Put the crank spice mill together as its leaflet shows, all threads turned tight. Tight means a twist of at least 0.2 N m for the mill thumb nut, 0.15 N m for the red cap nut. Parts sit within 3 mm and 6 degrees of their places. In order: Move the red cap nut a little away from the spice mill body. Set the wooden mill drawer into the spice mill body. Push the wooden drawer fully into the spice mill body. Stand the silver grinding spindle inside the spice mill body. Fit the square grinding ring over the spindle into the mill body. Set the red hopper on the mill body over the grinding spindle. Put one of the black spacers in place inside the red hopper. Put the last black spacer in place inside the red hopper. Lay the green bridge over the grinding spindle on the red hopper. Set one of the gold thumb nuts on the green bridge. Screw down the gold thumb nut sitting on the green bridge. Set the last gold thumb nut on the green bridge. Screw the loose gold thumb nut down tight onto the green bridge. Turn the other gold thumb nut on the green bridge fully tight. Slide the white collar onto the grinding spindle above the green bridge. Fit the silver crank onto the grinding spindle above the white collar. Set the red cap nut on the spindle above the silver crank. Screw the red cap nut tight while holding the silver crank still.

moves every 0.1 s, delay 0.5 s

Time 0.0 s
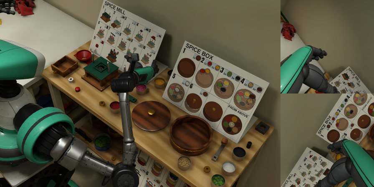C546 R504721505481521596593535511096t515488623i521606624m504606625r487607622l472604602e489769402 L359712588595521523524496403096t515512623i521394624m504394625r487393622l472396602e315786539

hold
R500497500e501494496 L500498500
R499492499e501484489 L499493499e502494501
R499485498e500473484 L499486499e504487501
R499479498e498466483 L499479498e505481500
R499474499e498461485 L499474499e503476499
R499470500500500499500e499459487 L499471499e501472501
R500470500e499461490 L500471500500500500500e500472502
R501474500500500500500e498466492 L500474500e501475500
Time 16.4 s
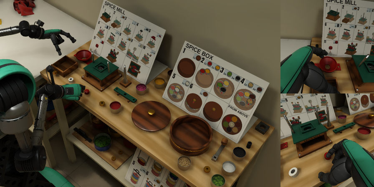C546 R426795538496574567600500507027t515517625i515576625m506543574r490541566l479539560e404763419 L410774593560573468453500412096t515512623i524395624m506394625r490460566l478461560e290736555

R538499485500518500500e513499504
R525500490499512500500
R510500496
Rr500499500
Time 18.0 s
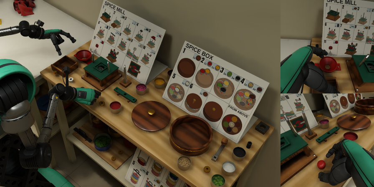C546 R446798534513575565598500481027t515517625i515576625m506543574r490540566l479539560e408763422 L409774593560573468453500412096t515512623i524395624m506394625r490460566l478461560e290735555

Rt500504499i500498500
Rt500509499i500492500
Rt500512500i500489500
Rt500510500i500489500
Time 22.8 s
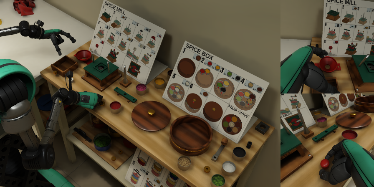C546 R449802531513574566598500481012t516527623i516564624m506544571r490540563l479539557e411762419 L409774593560573468453500411096t515511624i524399625m506396625r490460566l478461560e289736554

Rt500501500r500500501l500500501 Lt500488500i500512500m500512500
Lt500490500i500505500m500512500
Lt500491500i500505500m500505500
Lt500498500m500505500
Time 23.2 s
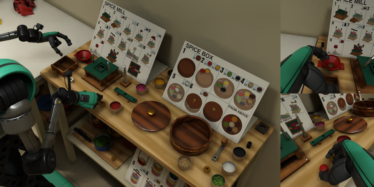C546 R449795526510574566599500484025t515519624i515574625m506544573r490540565l479539558e414760413 L407776592564573478468500405071t515497624i524414625m506409625r490460566l478461560e288740549

Lt500497500m500503500
Li500502500m500502500
R503498500500498500500 L499501500500498500500t501487497i499506498m500506498r500500498l501500498
R509494501500494500500 L496503498500493500500t500498500i500501500m500501500r500499500l501500500
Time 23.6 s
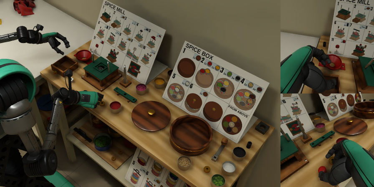C546 R450794526510574566599500485024t515519625i515574625m507543574r490540566l479539559e415760412 L406776592565573479470500405039t515481624i524428625m506427625r490460566l478461560e288741548

R518490501500490500500 L493506495500488500500i500498500r500500501
R525487501501486500500 L491508493500483501500r500500501l500500501
R529485501501483500500 L490509493500481501500
R529483502501482500500 L489509493500479500500
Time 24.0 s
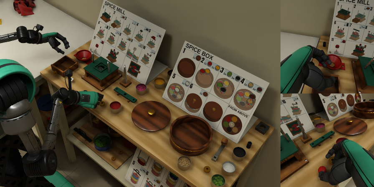C546 R450794525510574566599500485024t515520625i515574625m507543574r490540566l479539560e415760412 L406776591565573479470500405032t515478624i524431625m506430625r490460566l478461560e288741548

R529483503500482500500 L489509493500479500500e510520466
R530483503500482500500 L489509493500479501500e512518468
R530483503500482501500 L489509493500479501500e514516469
R529483503501482501500 L489510493500479501500e517516469
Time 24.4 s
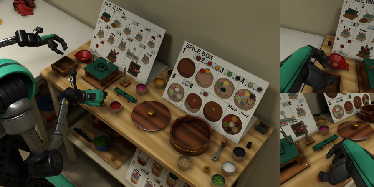C546 R456790526500574567600500500024t515520625i515574625m507543574r490540566l479539560e426755408 L404778591567573491487500401029t515475624i524431625m506431625r490460566l479461560e289749537

R529483502501482500500 L490510492500479500500e518514471
R529483502501482500500 L491509492500479500500e519512473
R528484502500484500500 L491509493500479501500e521509475
R524486502500487500500 L491509494500479501500e522507478
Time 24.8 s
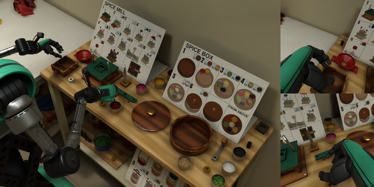C546 R466785527485574566598500522024t515520625i515574625m507543574r490540566l479539560e439747405 L400781589567574508512499401030t515475624i524431625m506431625r490460566l479461560e291755528

R517490502500490500500 L491510494500479501500e519505485
L491510493500479501500e516504496
R502499500 L491508494500481501500e514503501
L492506495500484500500e511502505
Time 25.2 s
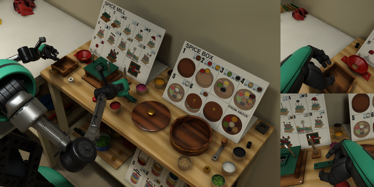C546 R476778528469573561589500545024t515520625i515574625m507543574r490540566l479539560e454733404 L395785587562574526540499408030t515475624i524431625m506431625r490460566l479461560e298760516

L495504497500488500500e507501507
hold
hold
hold
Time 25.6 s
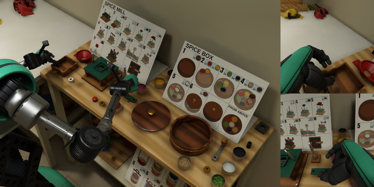C546 R484774528461573556582500557024t515520625i515574625m507543574r490540566l479539560e461724407 L391789585551574543564500424030t515475624i524431625m506431625r490460566l479461560e305762510

hold
hold
L503505505500499500500
L506511511e507499511
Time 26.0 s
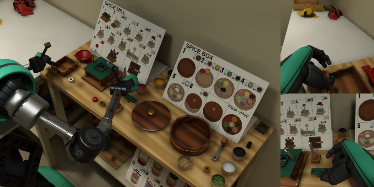C546 R483774528461573556582500557024t515520625i515574625m507543574r490540566l479539560e461724407 L388791584543574551577500436030t515475624i524431625m506431625r490460566l479461560e308763512

L508513513e508499515
L507512512500499500500e506498516
L507512509e507499512
L506510508
L503506504
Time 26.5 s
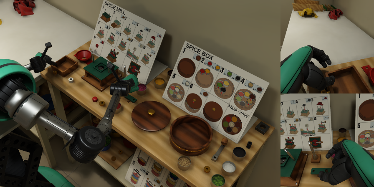C546 R483774528461573556582500557024t515520625i515574625m507543574r490540566l479539560e461724407 L389793586543574551577500436030t515475624i524431625m506431625r490460566l479461560e310763513

L501502501
L500500500
Lt500496500i500501500m500503500
Lt500494500i500504500m500505500
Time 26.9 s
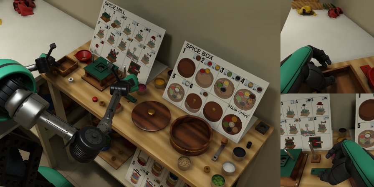C546 R483775528461573556582500557024t515520625i515574625m507543574r490540566l479539560e461724407 L392797590542574552578500437030t515475624i524431625m506431625r490460566l479461560e312762518

hold
Lt500495500i500504500m500505500
Lt500496500i500504500m500505500
Lt500496500i500504500m500505500
Lt500496500i500504500m501505500
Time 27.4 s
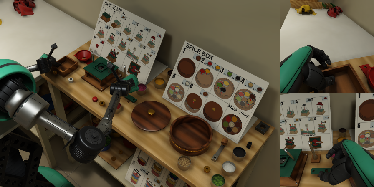C546 R483774528461573556582500557024t515520625i515574625m507543574r490540566l479539560e461724407 L392798591542574552578500437029t515475624i524431625m506431625r490460566l479461560e313762519

Lt500496500i500504500m501505500
Lt500495500i500504500m500505500
Lt500495500i500504500m500506500
Lt499500500i500504501m500505500
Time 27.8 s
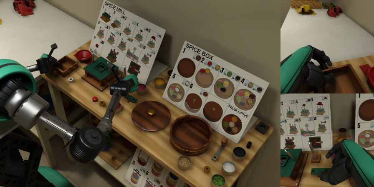C546 R483775528461573556582500557024t515520625i515574625m507543574r490540566l479539560e461724407 L392798591542574552578500437016t515468625i524436625m506438625r490460566l479461560e313762519

Lt500501499i500504500m500501499
Li500506500
Lt500491498i499503499m499505498
Lt502480494i498507497m499510496r500500498l500500498
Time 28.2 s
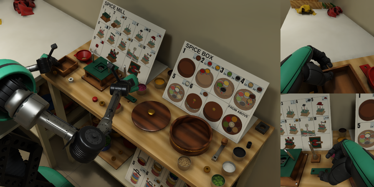C546 R483775528461573556582500557024t515520625i515574625m507543574r490540566l479539560e461724407 L392798591542574552578500437006t515464625i524441625m507444626r490460566l479461560e313762519

Lt503470487i497512494m499515493r500500497l501500497
L500499500t504468485i497514493m498516491r500500497
L500494500r500500497l501499497
L500489500m502516491r500500497
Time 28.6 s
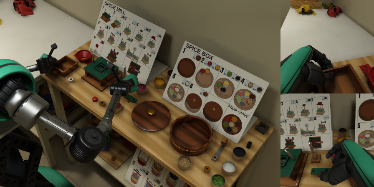C546 R483775528461573556582500557024t515520625i515574625m507543574r490540566l479539560e461724407 L392798591542574552578500437004t515464624i524446626m507446625r490460566l479461560e313762519

L500485500t503469485r500500497l500500498
L500485500m497515492r500500497l500500498
L500489500
L500495500m499516491r500499497l500499498
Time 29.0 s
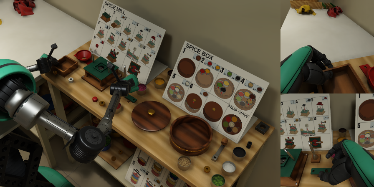C546 R483775528461573556582500557024t515520625i515574625m507543574r490540566l479539560e461724407 L392798591542575552578500437000t515461624i524447625m505447626r490460563l479461557e313762519

hold
hold
Lm500516491r500499499l500499499
hold
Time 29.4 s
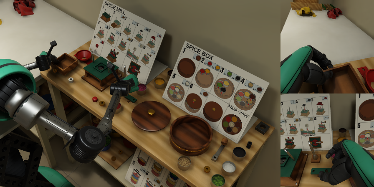C546 R483775528461573556582500557024t515520625i515574625m507543574r490540566l479539560e461724407 L392793591542575552578500437000t515461624i524447625m507447626r490460559l479460554e313762519

hold
L500500500r499499499l500499499
hold
hold
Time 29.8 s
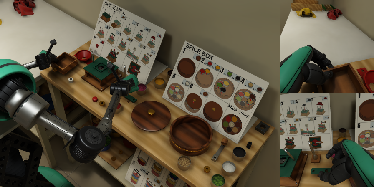C546 R483775528461573556582500557024t515520625i515574625m507543574r490540566l479539560e461724407 L392792591542574552578500437000t515461624i524447625m504447626r490459557l478459552e313762519

hold
L504492490
L507486478500501500500
L509485462499502499500e498501492
L508491452e495500495
L510496446499502499500e499501492
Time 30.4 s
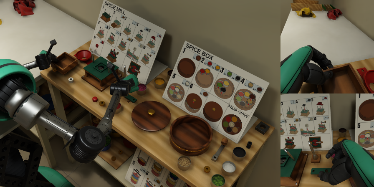C546 R483775528461573556582500557024t515520625i515574625m507543574r490540566l479539560e461724407 L392792591542574552578500437000t515461624i524447625m505447626r490458556l478458551e313762519

L515499446e507502485
L526500452498502500500e521503483
L537500461498502500500e533501485
L547503471e542499489
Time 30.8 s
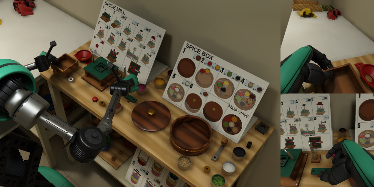C546 R483774528461573556582500557024t515520625i515574625m507543574r490540566l479539560e461724407 L395788578543575550577499436000t515461624i524447625m505447626r490458556l478458551e313763516

L550505478499502499500e544496493
L541510483499502499500e536495503
L528514486e524495511
L513511492e511497510
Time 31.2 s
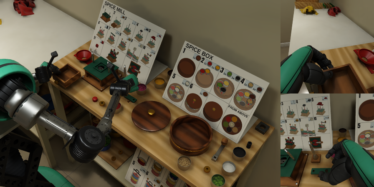C546 R483774528461573556582500557024t515520625i515574625m507543574r490540566l479539560e461724407 L404788559545575548575498434000t515461624i524447625m505447626r490458556l478458551e319764510

L504504497e504499505
hold
L499500500499501500500
hold
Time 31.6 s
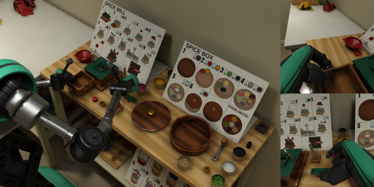C546 R484775528461573556582500557024t515520625i515574625m507543574r490540566l479539560e461724407 L421792551546576547574497433000t515461624i524447625m505447626r490458556l478458551e334762510

hold
L501502504499500499500
L503505507499499498500
L505506509499499498500t503469485r500499500
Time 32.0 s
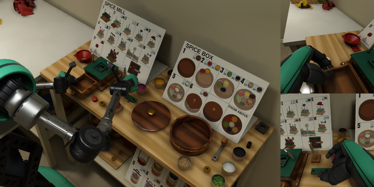C546 R483775528461573556582500557024t515520625i515574625m507543574r490540566l479539560e461725407 L422793550546576547574497432000t515461624i524447625m505447626r490458556l478458551e335762512

L506504509499500498500e504497509
L507501510e505497511
L506500509
L504500505
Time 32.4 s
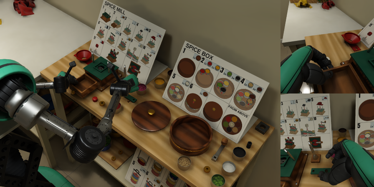C546 R483774528461573556582500557024t515520625i515574625m507543574r490540566l479539560e461724407 L423794552547576545573495432000t515461624i524447625m505447626r490458556l478458551e335762512

hold
hold
L503499499
hold
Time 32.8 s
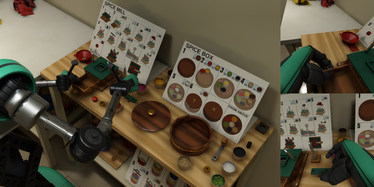C546 R483774528461573556582500557024t515520625i515574625m507543574r490540566l479539560e461724407 L425795555548575545574494433000t514461624i524447625m505447626r490457556l478458551e337761515

L501500498
L498500494t503471486m499518490
L497500493
hold
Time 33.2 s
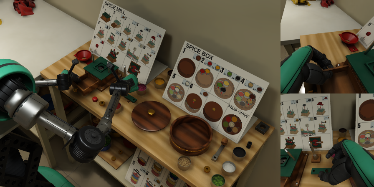C546 R483774528461573556582500557024t515520625i515574625m507543574r490540566l479539560e461724407 L425795556548575545574494433000t514461624i524447625m505446626r490457556l478458551e337760515

hold
hold
hold
hold
L499500499498497500500
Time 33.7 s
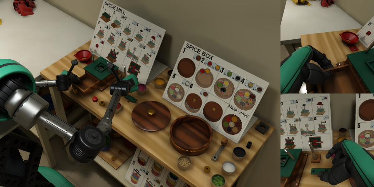C546 R484775528461573556582500557024t515520625i515574625m507543574r490540566l479539560e461724406 L425795554548575545573493432000t515461624i524447625m507447626r490457556l478458551e336761514

L498500498497495500500e504498503
L498499499
L500499501
L502499503
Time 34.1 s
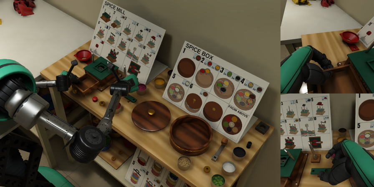C546 R483775528461573556582500557024t515520625i515574625m507543574r490540566l479539560e461724407 L424795554548575545573493432000t515461624i524448625m507447626r490457556l478458551e336761514

L504499504e504498507
L504499505e504497508
L504500505t504470485m498517490
hold
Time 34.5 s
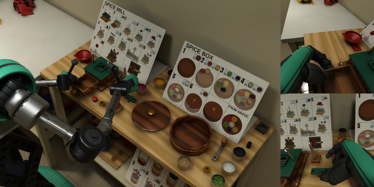C546 R483774528461573556582500557024t515520625i515574625m507543574r490540566l479539560e461724407 L424795554546577545576492436000t515461624i524448625m507447626r490457556l478458551e337760515

hold
hold
L502499502
L505499505e506497508
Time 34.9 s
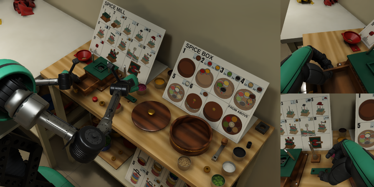C546 R483775528461573556582500557024t515520625i515574625m507543574r490540566l479539560e461724407 L425795555546577545576492436000t515461624i524448625m507447626r490457556l478458551e339760517

L508499508500499500500e509495512
L508500510e510494512
L509500510e511493510
L509499509500500500500e511493510
